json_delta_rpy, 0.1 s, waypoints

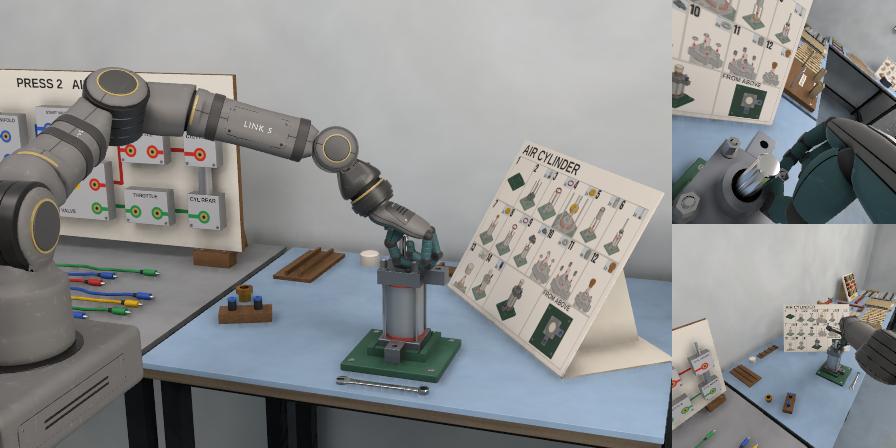R 475 -383 948, 17 -2 -98, -11 -99 0, 2, tips 16 28 91, 16 48 94, 6 38 53. Base. Camera -849 -769 1414, 90 35 -27, 35 -94 -2

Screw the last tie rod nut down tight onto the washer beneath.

{"arm": {"position": {"x": 4.0, "y": -0.1, "z": 4.4}, "rotation": {"roll": 1.0, "pitch": 0.0, "yaw": 34.8}, "grip": 0.10, "thumb": {"thumb_x": 0.0, "thumb_y": -5.2, "thumb_z": -0.1}, "index": {"index_x": -1.2, "index_y": 6.0, "index_z": -1.1}, "middle": {"middle_x": 0.0, "middle_y": -1.0, "middle_z": 1.2}}, "base": {"forward": 0.0, "left": 0.8, "turn_left": 0.0}}
